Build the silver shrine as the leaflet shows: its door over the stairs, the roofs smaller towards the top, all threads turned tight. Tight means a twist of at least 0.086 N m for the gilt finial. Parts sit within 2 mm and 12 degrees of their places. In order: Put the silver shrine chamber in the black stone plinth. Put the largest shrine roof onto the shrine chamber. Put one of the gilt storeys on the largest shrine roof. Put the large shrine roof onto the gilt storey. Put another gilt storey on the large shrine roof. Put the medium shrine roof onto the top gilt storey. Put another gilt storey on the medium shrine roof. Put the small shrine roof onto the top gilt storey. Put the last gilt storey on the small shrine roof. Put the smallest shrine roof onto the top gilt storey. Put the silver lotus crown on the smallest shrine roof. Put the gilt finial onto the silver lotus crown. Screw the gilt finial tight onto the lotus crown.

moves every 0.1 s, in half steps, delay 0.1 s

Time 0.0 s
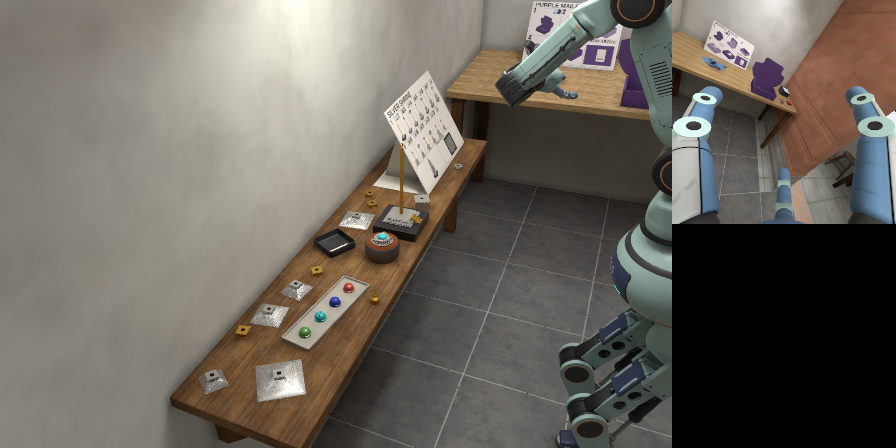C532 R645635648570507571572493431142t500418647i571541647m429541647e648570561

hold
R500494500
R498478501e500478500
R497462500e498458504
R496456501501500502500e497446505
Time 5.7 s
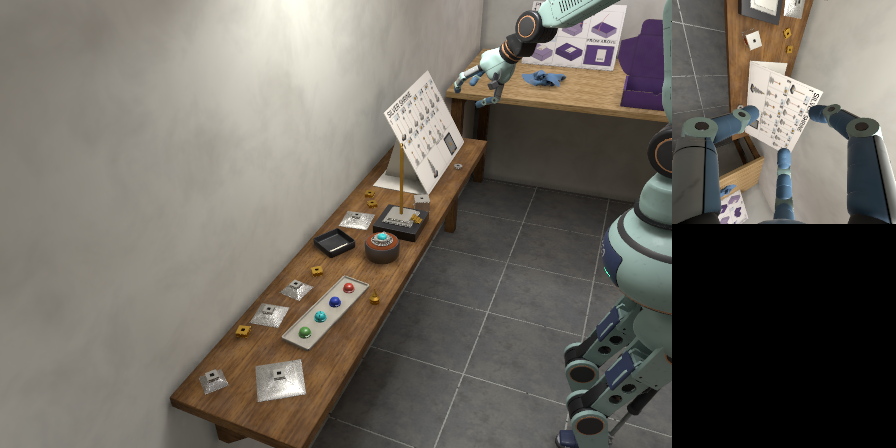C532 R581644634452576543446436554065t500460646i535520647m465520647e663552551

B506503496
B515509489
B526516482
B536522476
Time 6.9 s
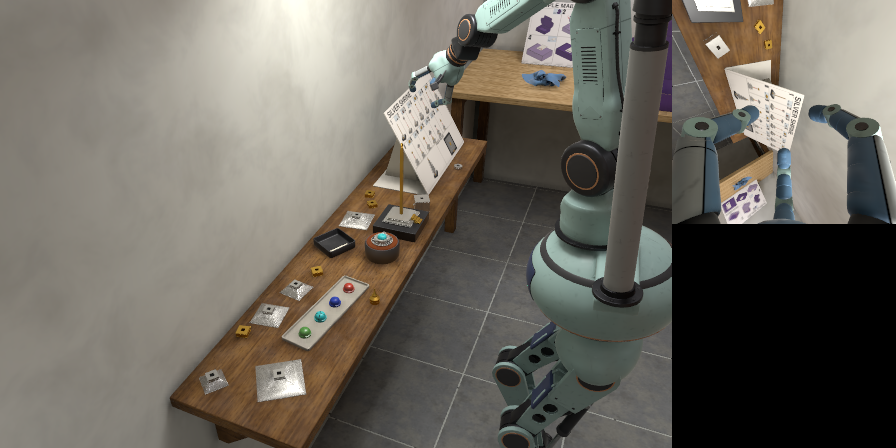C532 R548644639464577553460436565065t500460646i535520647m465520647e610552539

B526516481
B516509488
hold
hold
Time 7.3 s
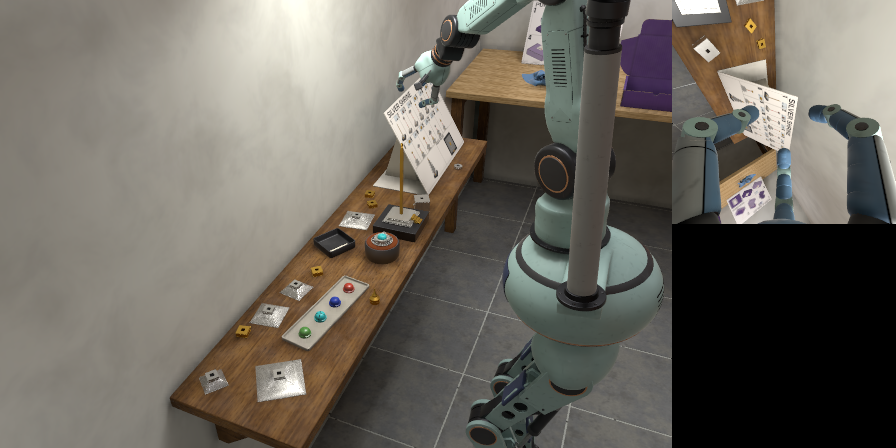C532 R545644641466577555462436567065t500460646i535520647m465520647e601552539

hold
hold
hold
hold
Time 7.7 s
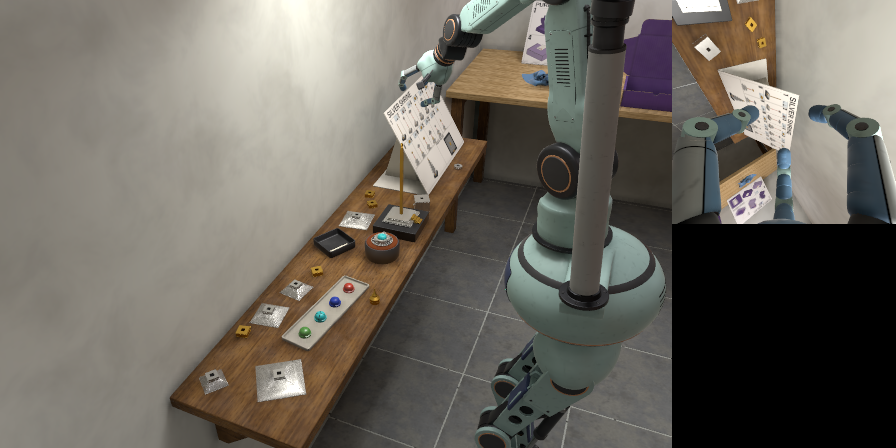C532 R546643641466576555462436567065t500460646i535520647m465520647e602552539

hold
hold
hold
R500506500498500499500
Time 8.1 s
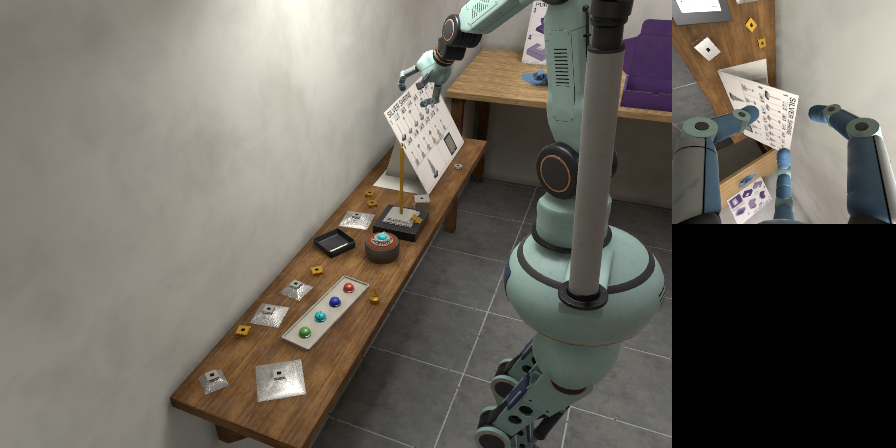C532 R546644640466576554462436567065t500460646i535520647m465520647e602552539

R502530504492500494500
R503558510483500490500
R502574511476500485500
R502578511471502482500
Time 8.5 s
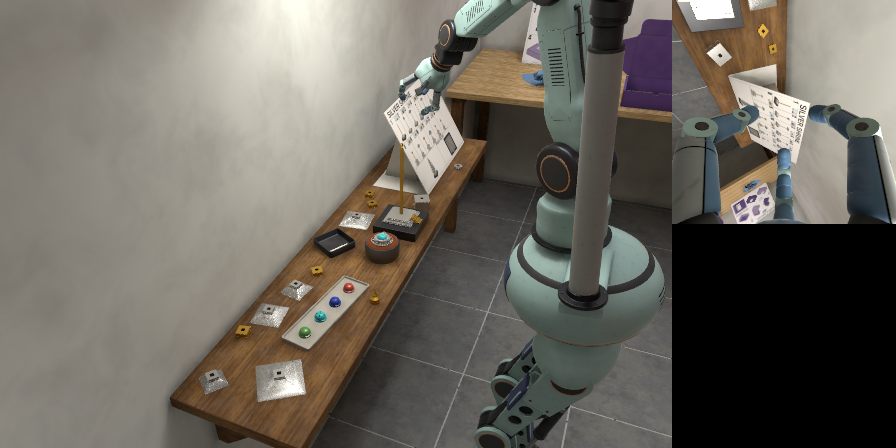C532 R546655642471584545458447573065t500460646i535520647m465520647e597555547

R502578511468502479500
R503580512466500478500
R502578511468500479500
R501578508470500481500
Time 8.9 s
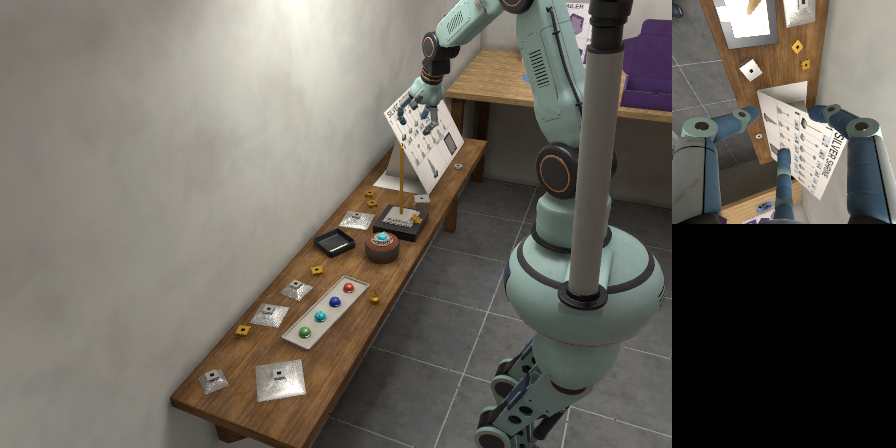C532 R547674644488597520452476584065t500460646i535520647m465520647e589563564

R500580507468502482500
R501582508468502482500
R501590508478500486500
R501598506490500493500
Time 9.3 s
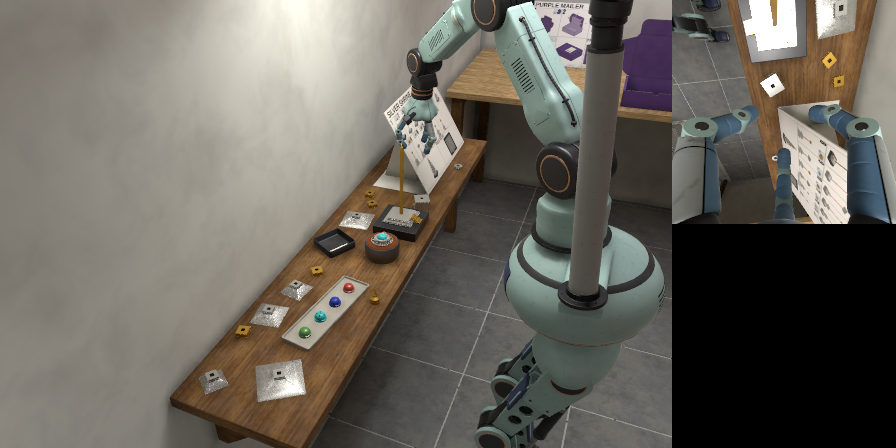C532 R548691645499600502451498587065t500460646i535520647m465520647e580577580

R500606503497500498500
R499604502
R500590500
R500568500
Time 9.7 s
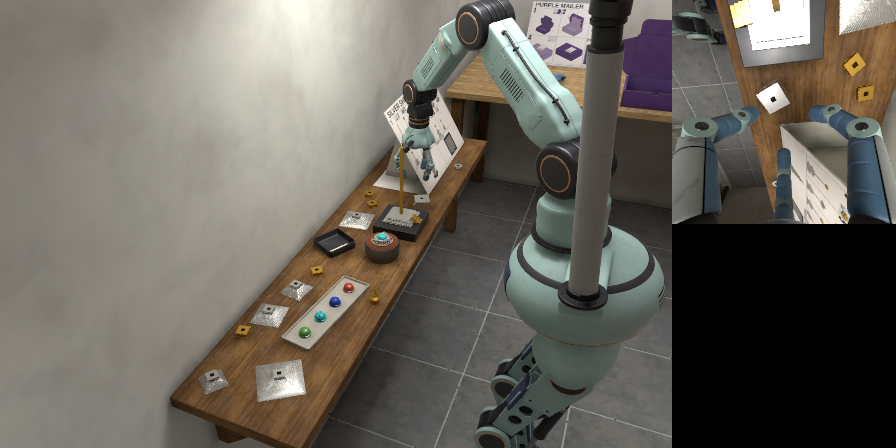C532 R548713645500600500451500587065t500460646i535520647m465520647e575589589

R500538500
hold
hold
hold
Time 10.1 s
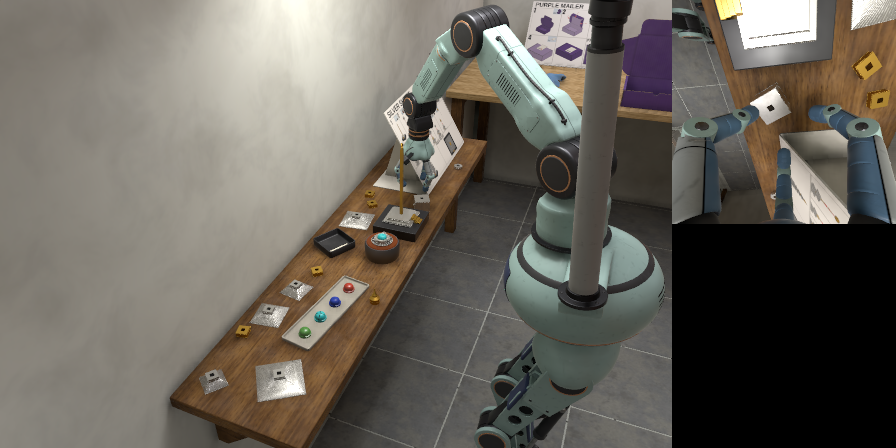C532 R548718645500600500451500587065t500460646i535520647m465520647e574591591

hold
R497516488
R492532477
R491538481500498500500
R494536491
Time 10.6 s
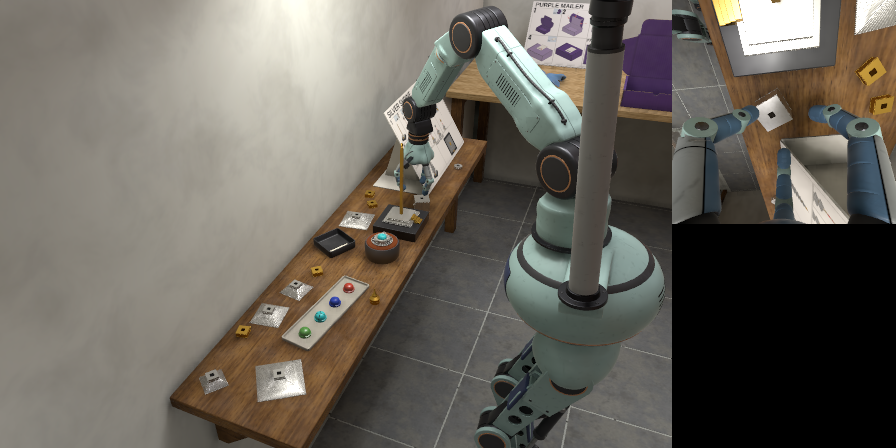C532 R547722642500600500451500587065t500460646i535520647m465520647e572594591

R498530496
R501526498
R500522500
R500520500
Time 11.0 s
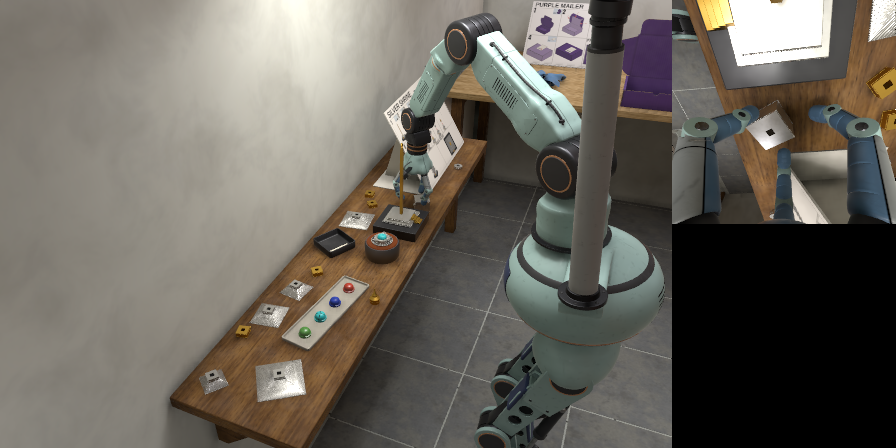C532 R547729641500600500450500587065t500460646i535520647m465520647e571597593

R500512500
R500504500
hold
hold
Rt500510500i495497500m509495500
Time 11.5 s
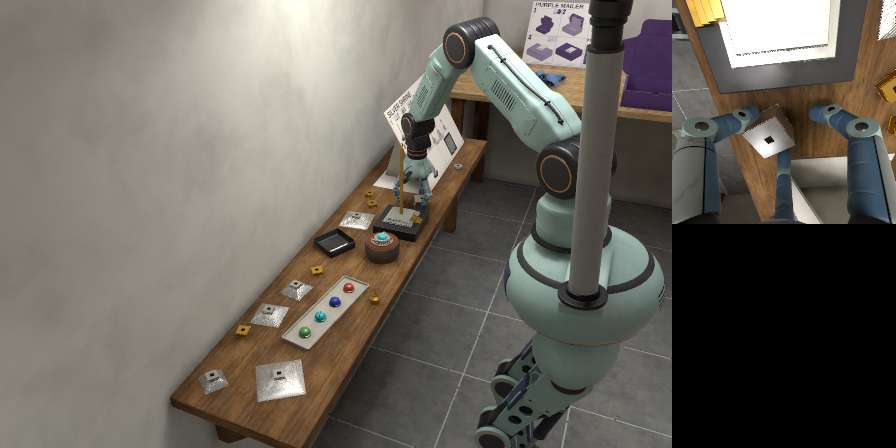C532 R546731641500600500450500587064t500460646i535520647m465520647e571599594

hold
Rt500505500m504497500
Rt500499500i495497500
Rt500501500i498499500m502499500
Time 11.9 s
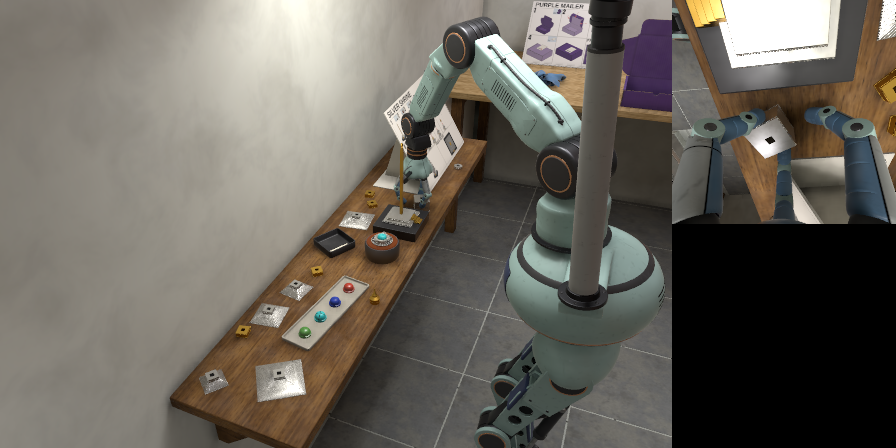C532 R546731641500600500450500587052t500466647i530517647m471517647e571599594

Rt500506498i495497498m507496498
Rt500509498i492495497m511493497
Rt500510497i490495496m512492495
R500490500i493496498m510491496
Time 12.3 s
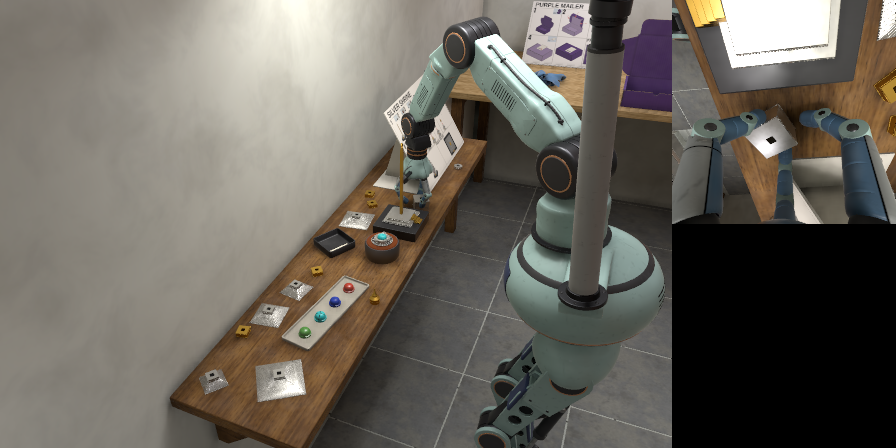C532 R547731641500600500450500587041t500469646i520512644m475518646e571599594

R500476500t500510497i496498499m509489496
R500462500m507489497
R500454500t500509498i500500501m506489497
R500462500t500508498i502501500m505489497
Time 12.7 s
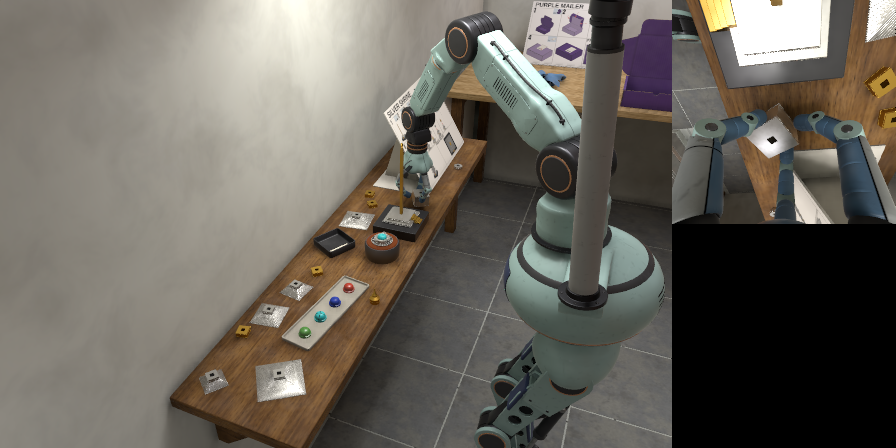C532 R546722641499600500450499587039t500469646i518511644m475518646e572594591

R500482500t500507499i503501501m504489498
Rt500506498i503502501m503491498
Rt500506498i503502501m503492498
Rt500505498i503502501m503493498
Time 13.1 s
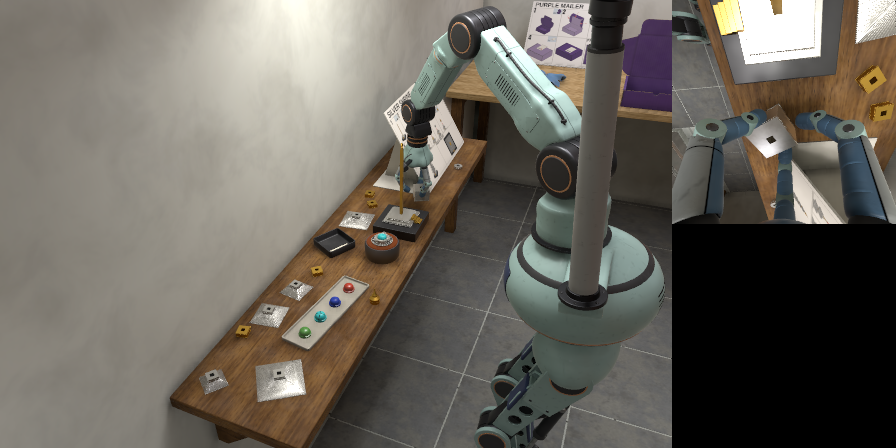C532 R546721641500600500450500587043t500469647i521512644m473517647e573592590

R500484500500502500500m503493499
R500454500500506500500t500506498i500499500m506492498
R501428498501512498500t500508498i497498499m508491497
R499410494501516498500i496498499m510490496
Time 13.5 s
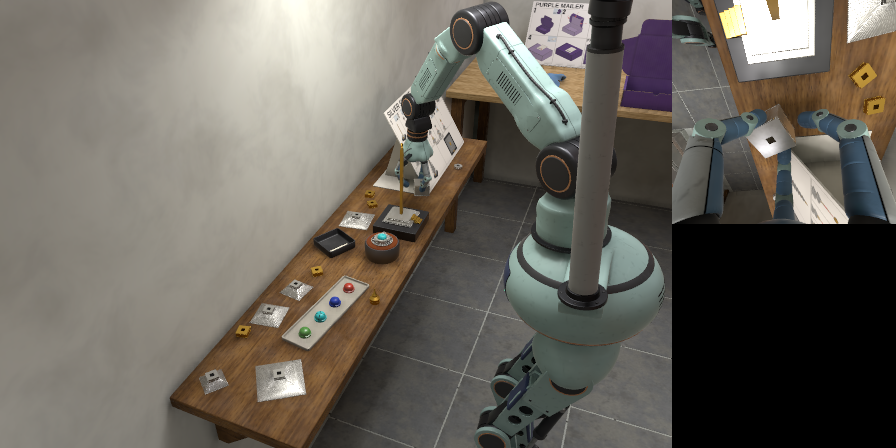C532 R546710641500600501456499590043t500469646i521512644m472517647e575587587

R497402490500518500500
R494402488500520500500i499500500m508491497
R490404483500520500500t500507498i502501500m506492497
R486404475500520500500t500506499i503502501m505492498
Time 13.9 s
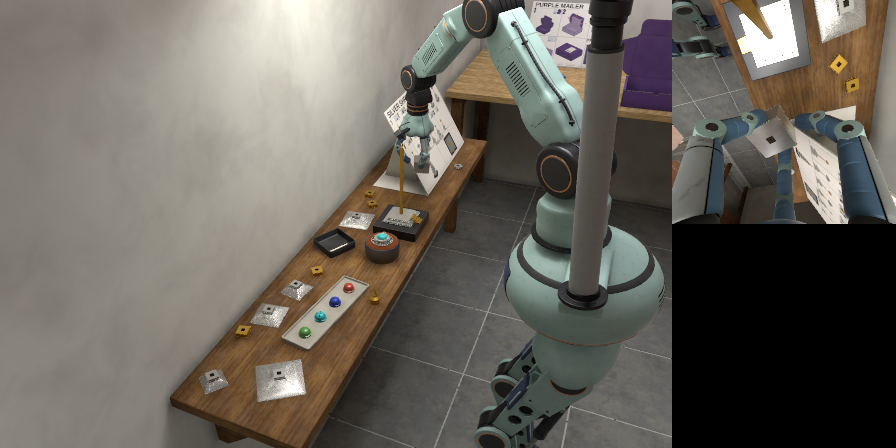C532 R545688638500600502470498595042t500469647i520512644m473517647e579575577

R483406468500520500500t500505499i504502501m504493498
R480410463500520500500
R476414458500520500500m504494498
R474418454500518500500
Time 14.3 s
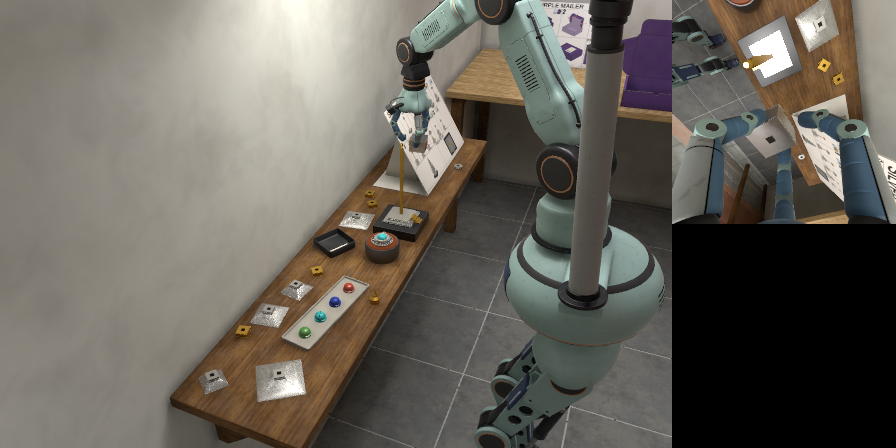C532 R540668629500600503485497599045t500468647i523514645m472517647e583566565

R477430456500516500500
R481444464499514502500
R488464476497508500500t500506498i499499500m506493498
R494484491498504499500
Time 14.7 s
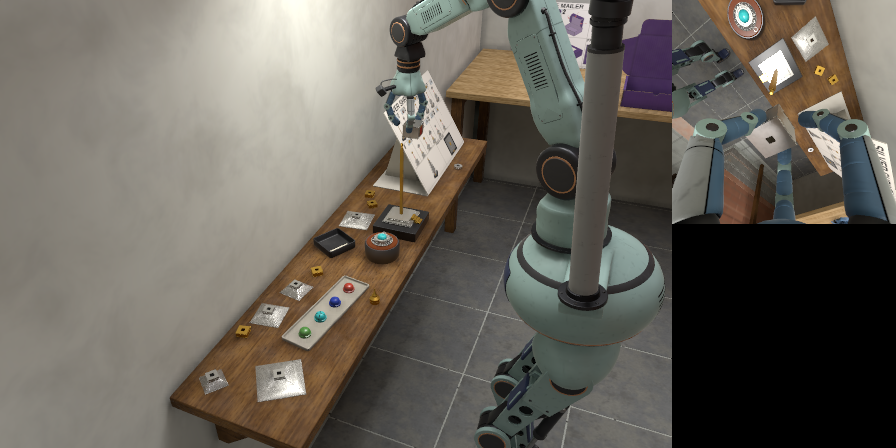C532 R536658622500600502493498600045t500469647i523513645m472517647e585561557

R498498499
hold
hold
hold
R479502488498496499500
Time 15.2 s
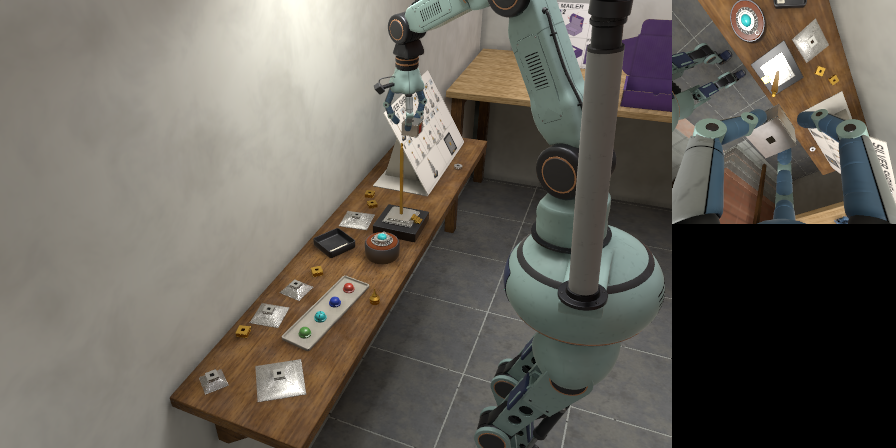C532 R536658622500600502494498600044t500469647i523513645m472517647e585561557

R460506476498494499500
R462510477498496499500
R476514485498496499500
R489516495
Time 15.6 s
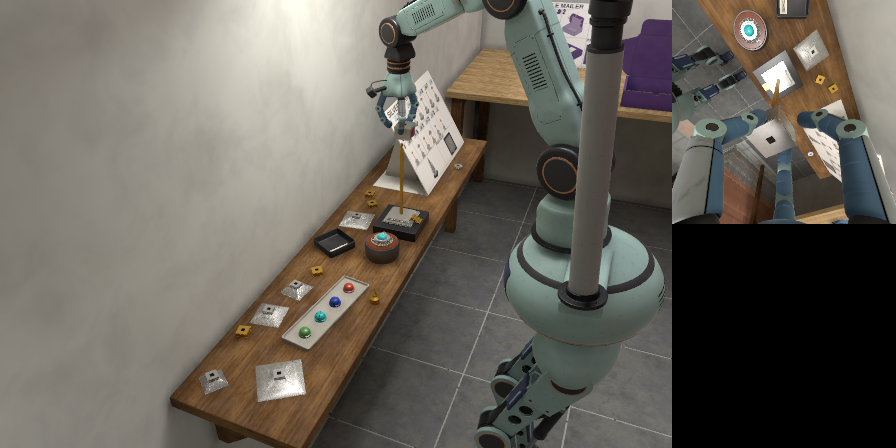C532 R529660618501600501490499599044t500469647i523513645m472517647e582563557

R497516498
R500514500
R500514500
hold
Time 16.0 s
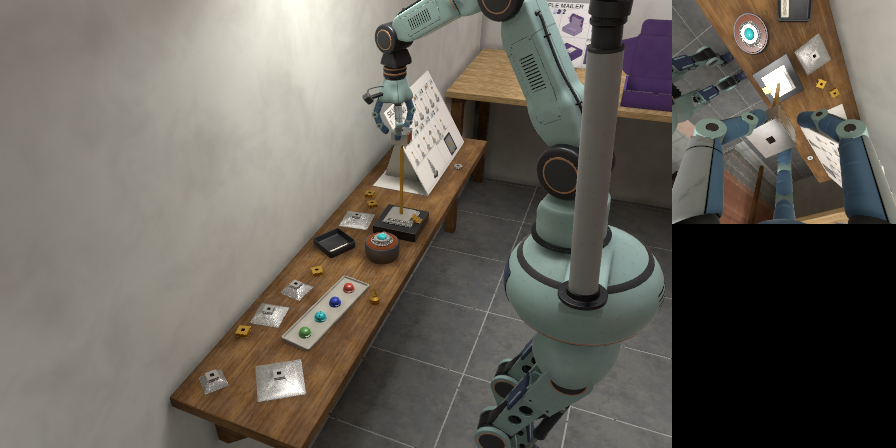C532 R529664618501600501490499599044t500469647i523513645m472517647e581564558

R500502500
hold
hold
R500510500
R500520500
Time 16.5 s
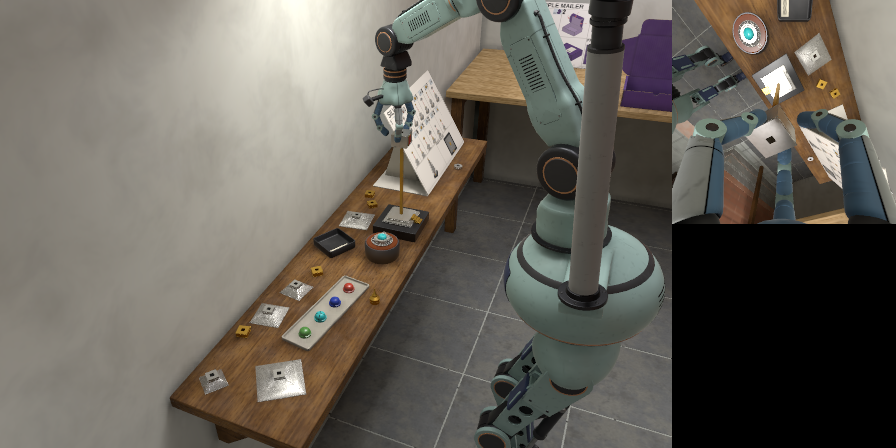C532 R529664618501600501490499599044t500469647i523513645m472517647e580564558

R500526500
R500530500
R500540500
R500550500
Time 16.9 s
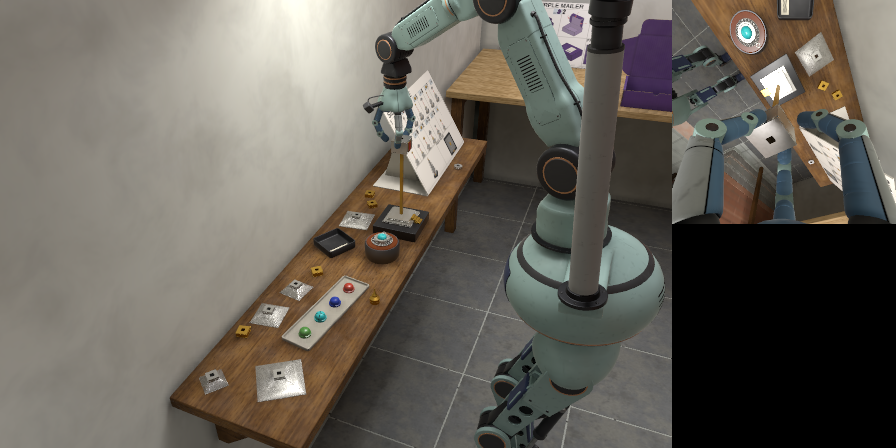C532 R529670618501600501490499599044t500469647i523513645m472517647e578566560

R497556500494500488500
R496556502489502475500
R494554505488500469500
R495552504486500468500
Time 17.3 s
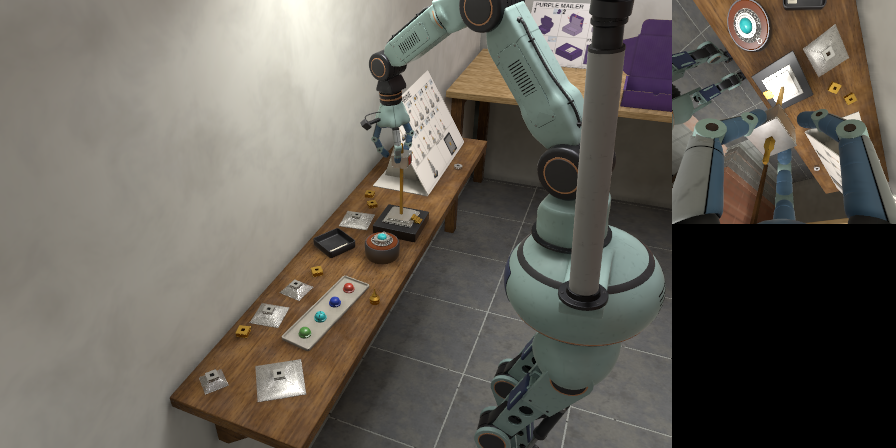C532 R529684618516598494491508599044t500468647i523513645m472517647e569575568

R496552502486500468500
R496558502487500471500
R496564502493500483500
R497572500
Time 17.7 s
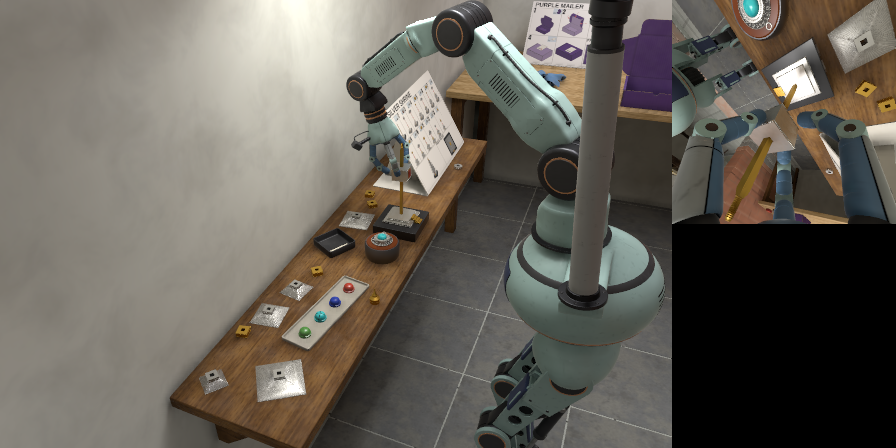C532 R529697618536592485493518598044t500468647i523513645m472516647e558590576

R500574500
R500574500
R499570502
R499564502500500500500
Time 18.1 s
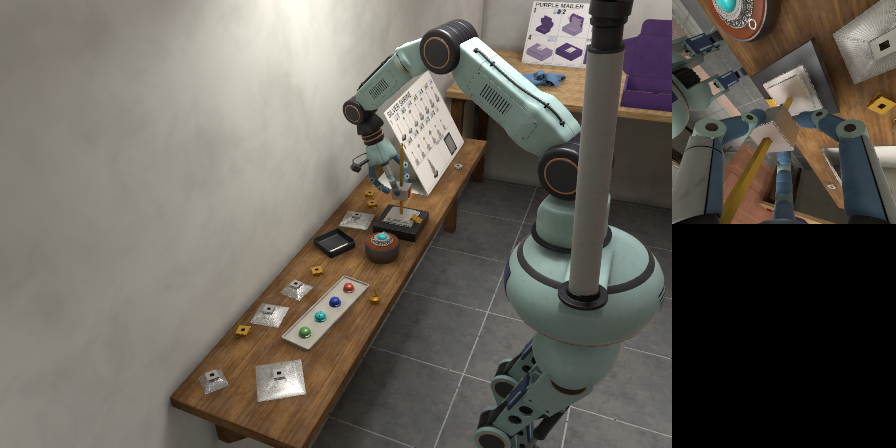C532 R529711618536592485493518598044t500468647i523513645m472516647e554599580

R500550500
R500536500
R500520500
R499506502
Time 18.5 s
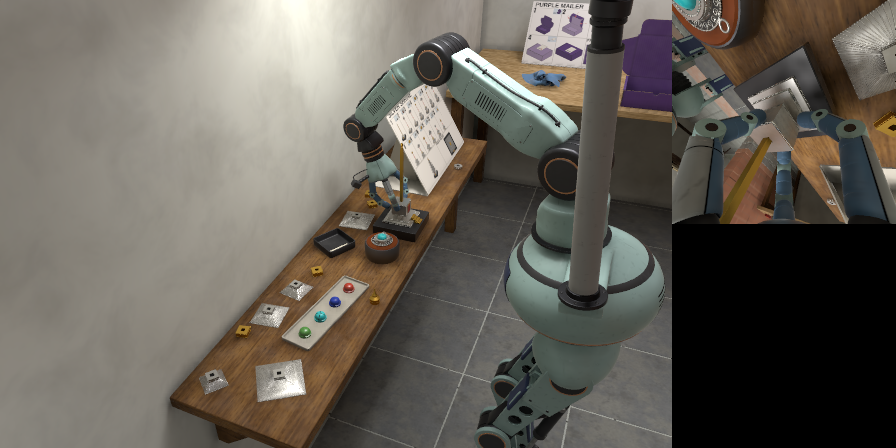C532 R529721618536592485493518598044t500468647i523513645m472516647e552605582

hold
Rt500507498
Rt500505499m505495498
Rt500502500m502498500
Rt500499500i501501500m499501500
Rt500497500i503502500m497502500
Rt500495499i505503500m495502499
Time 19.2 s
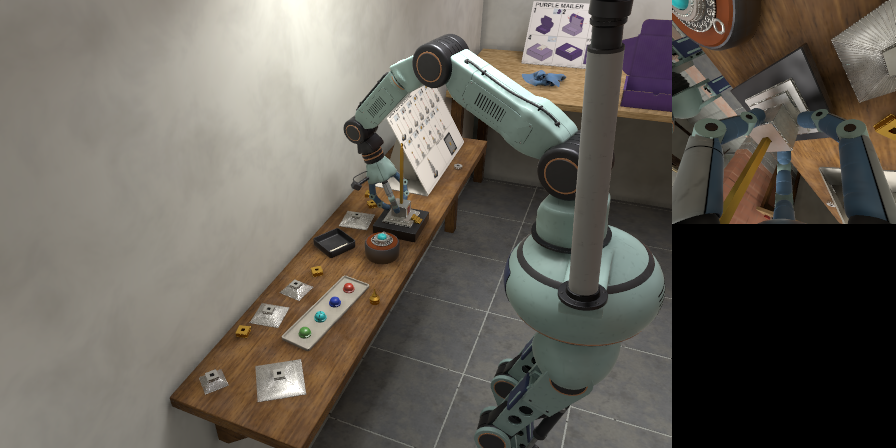C532 R529721618536592485493518598049t500466647i524514645m470518647e552605582

Rt500491499i510506501m493504499
Rt500494500m495502500
Rt500497500i507504501
hold
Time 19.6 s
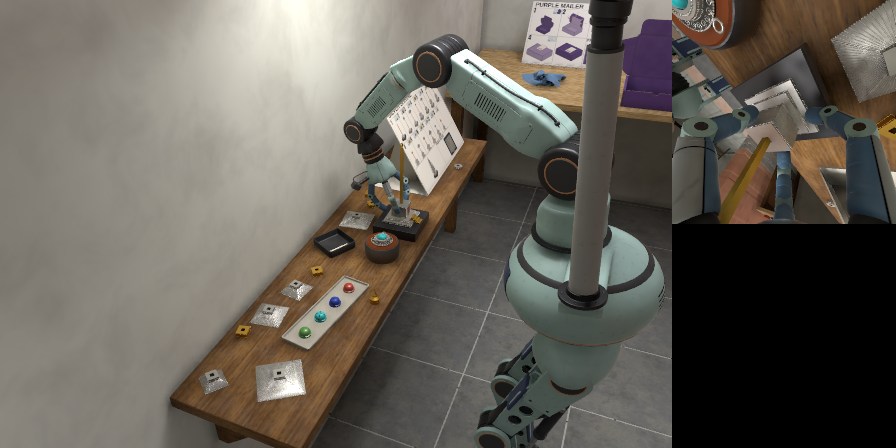C532 R529721618536592485493518598064t500459647i533519646m465520647e552605582

hold
R497492500
R494486501
hold
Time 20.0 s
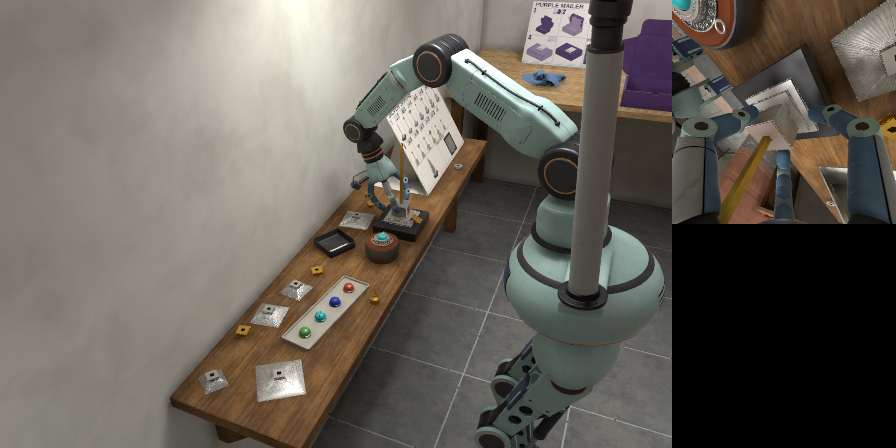C532 R528720618536592485493518598065t500459647i534520646m464520647e552604582

hold
R500500500
hold
Ri501501501
Rt500494502i506504502m495503501
Rt500481504i517510504m484510503
Rt500467502i528516502m475515502
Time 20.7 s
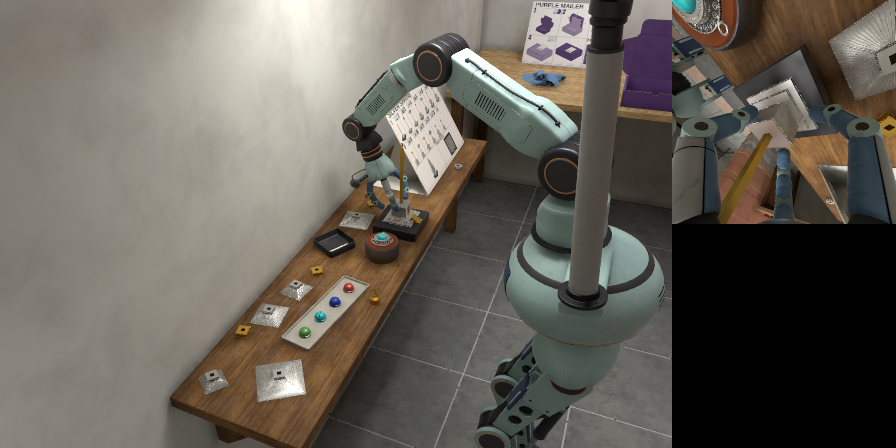C532 R528719618536592485493518598072t500456648i538522648m462522648e552604582

Rt500467498i527516499m474516499
Rt500480497i521512496m479512497
Rt500489497
hold
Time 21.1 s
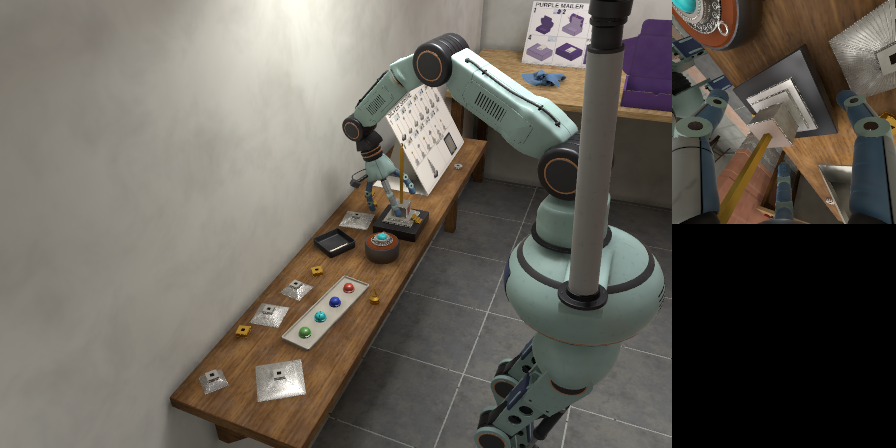C532 R528719618536592485493518598142t500420647i569540647m431540648e552604582

Rm498501499
R500494500t500506500i495497500m504497499
R500466500t500513500i490494500m510494500
R500432500t500512500i490494500m510494500
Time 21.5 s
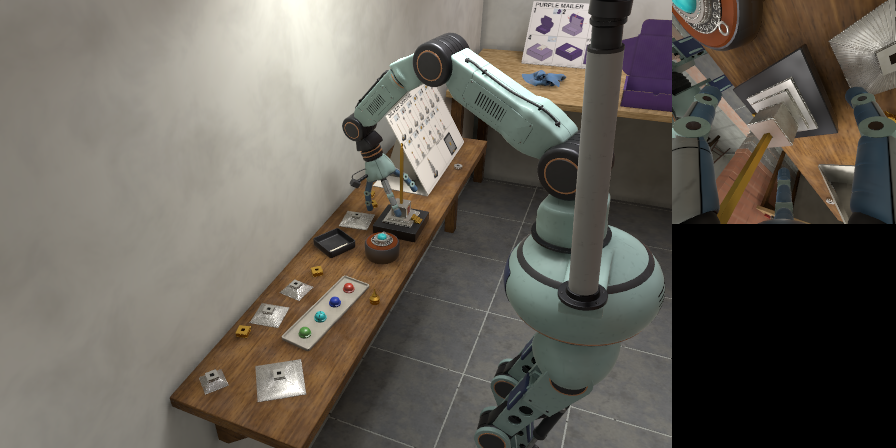C532 R528716618536592485493518598135t500424647i565538647m435538647e553602581

R501406498t500509499i491495499m510495499
R502394497t500506500i491494500m509495500
R501392488t500505500i490494500m510495500
R499396477t500506500i490494500m510494500
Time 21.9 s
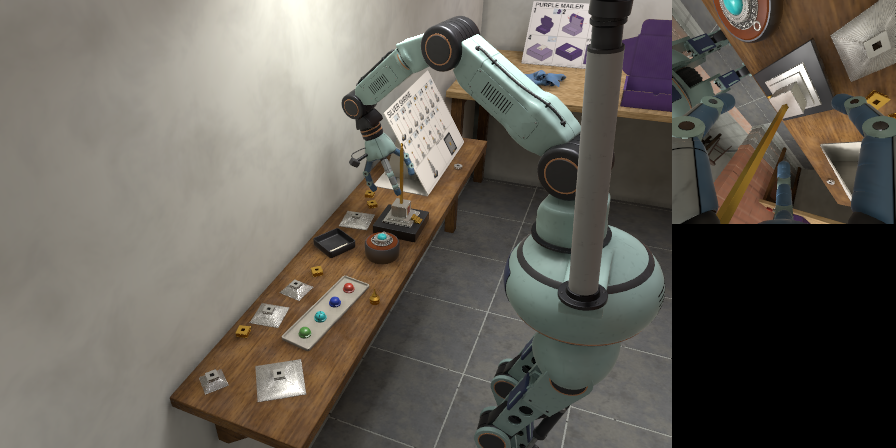C532 R528694617536592486493518598110t500434647i553531647m447531647e559589575

R500402458500498503500t500507500i490494500m510494500
R502414440500494507500t500508500i490494500m510494500
R501432420500492510500t500508500i490494499m510494499
R499452406500492510500t500508500i490494495m510494495
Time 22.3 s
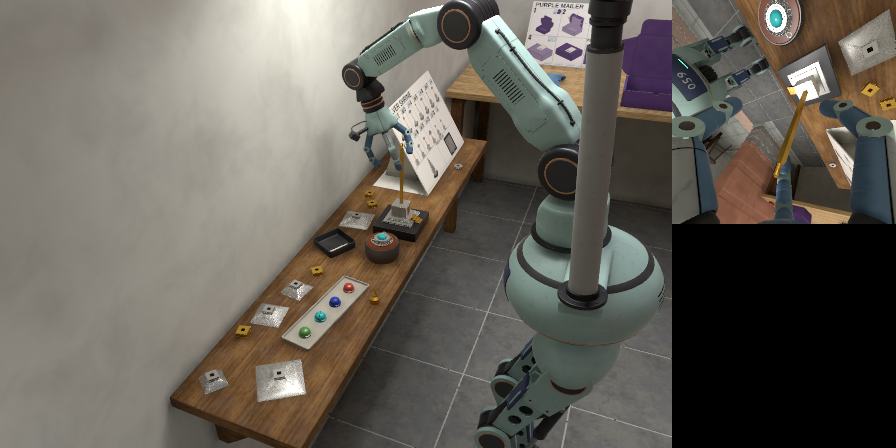C532 R528676607532594487489517598088t500442647i543524647m457525647e567573563

R493470397500490510500t500509499i489494490m510494490
R484482392499490512500t500509500i489494488m511494488
R471490393499490512500t500512495i491495491m509495491
R461496397500492510500t500512491i497498495m503498495
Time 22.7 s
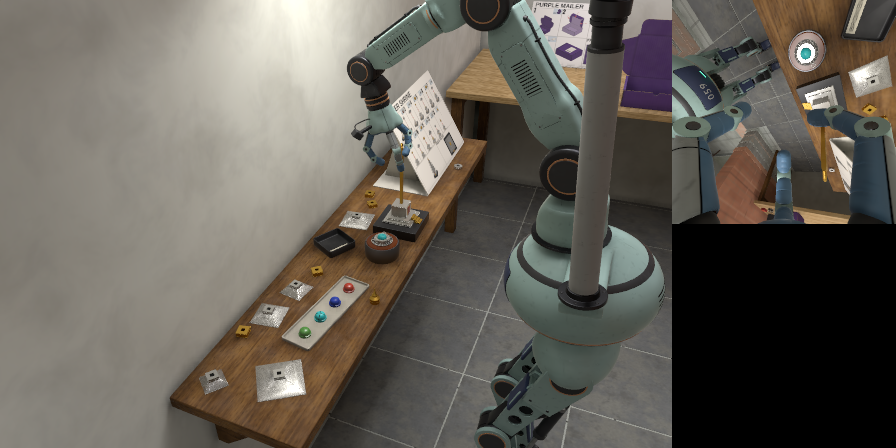C532 R524670581524597491480514597056t500456646i528516634m472516635e573564549

R447504405500492510500t500512488i497499498m503498498
R438508408499490509500t500511491i499500499m501499499
R430512415499490509500t500505500i496498498m504498498
R425514419500490510500t500496505i499499500m501500500
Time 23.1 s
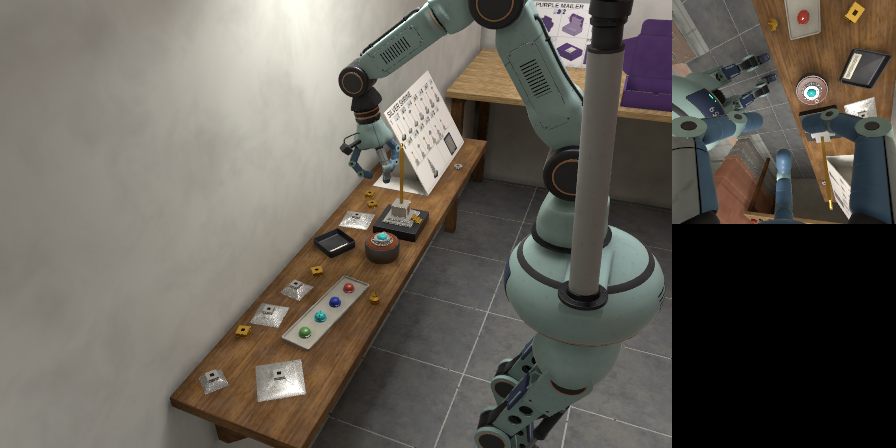C532 R513671564519598493473512595044t500469634i525515632m475515633e570564541

R424516421500490510500t500498500
R423516422500490510500t500502495
R422516424500490510500t500505494
R422518424501490508500t500501498i498499499m502498499
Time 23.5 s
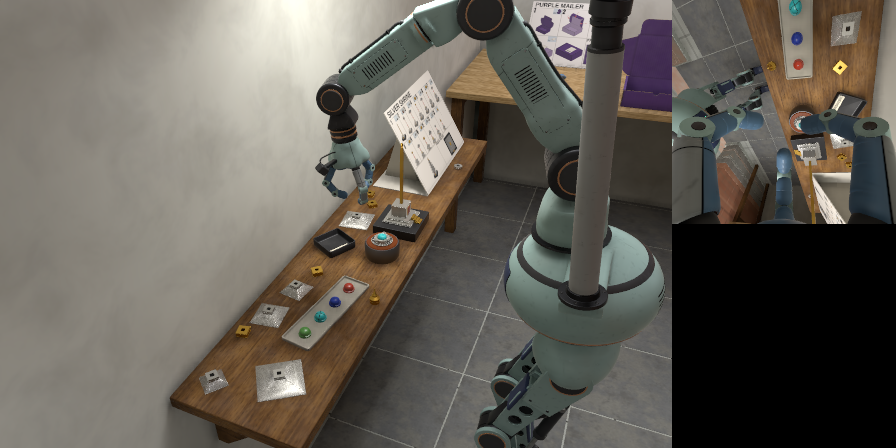C532 R495675544512599496464509593042t500470633i525514632m476514633e561568536

R424520421500490507500t500502500i495497498m505497498
R429524421500490507500t500501500i501500500m499500500
R433528419501490508500i502501501m498501501
R436534417501490508500
